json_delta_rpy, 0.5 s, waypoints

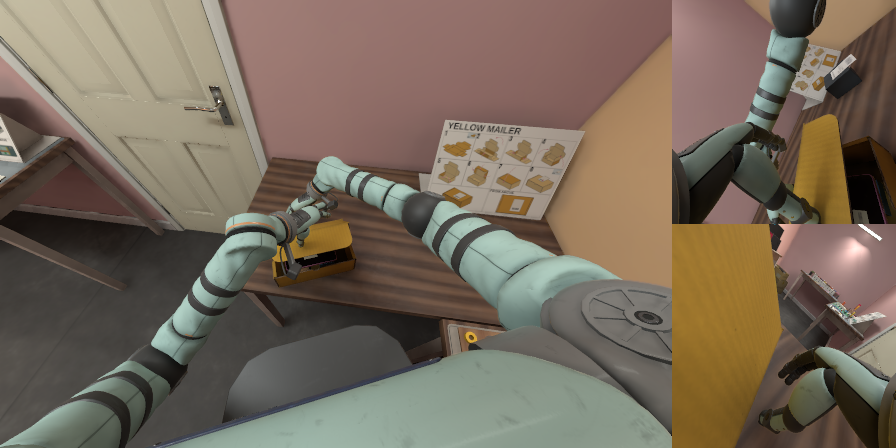R 530 -23 859, -14 3 -99, 18 98 0, 45, tips 13 11 104, 18 68 105, 4 68 105. L 397 -46 1004, 28 -16 -95, -56 78 -29, 81, tips 12 10 103, 18 -88 104, 4 -89 105. Base. Head -14 52. Camera 89 -18 1454, 56 -15 -82, -24 -97 1

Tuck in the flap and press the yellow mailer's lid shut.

{"right": {"position": {"x": -0.2, "y": 0.1, "z": 0.1}, "thumb": {"thumb_x": 0.1, "thumb_y": 0.1, "thumb_z": 0.0}, "index": {"index_x": 0.4, "index_y": 0.3, "index_z": -0.2}, "middle": {"middle_x": 0.0, "middle_y": -0.6, "middle_z": -0.1}}, "left": {"position": {"x": -19.7, "y": -1.7, "z": -30.5}, "rotation": {"roll": 0.1, "pitch": -0.1, "yaw": -3.0}, "thumb": {"thumb_x": 0.2, "thumb_y": 1.2, "thumb_z": -0.1}, "index": {"index_x": 0.0, "index_y": -1.3, "index_z": -0.1}, "middle": {"middle_x": 0.1, "middle_y": 0.0, "middle_z": 0.0}}, "base": {"forward": 0.1, "left": 0.1, "turn_left": 0.0}}
